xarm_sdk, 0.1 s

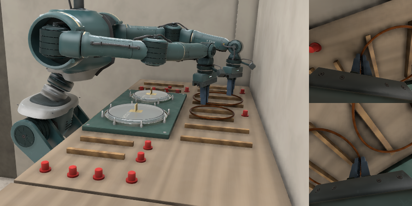R 508 134 25, 4 5 -100, -50 -87 -6, 5. L 614 317 25, -3 -6 -100, -50 -87 6, 5. Base. Camera 556 -1172 372, -19 94 -27, 98 20 3
right.set_servo_cartesian([507.7, 134.0, 24.6, -176.3, -0.3, -29.8])
right.set_gripper_position(42)
left.set_servo_cartesian([614.4, 317.2, 24.5, 176.4, -0.2, -29.9])
left.set_gripper_position(42)
base.move(0.0, 0.0, 0.0)

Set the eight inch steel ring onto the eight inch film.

right.set_servo_cartesian([507.7, 134.0, 28.1, -176.3, -0.3, -30.1])
right.set_gripper_position(0)
left.set_servo_cartesian([614.4, 317.2, 28.0, 176.4, -0.1, -30.1])
left.set_gripper_position(0)
base.move(-0.1, 0.0, 0.0)
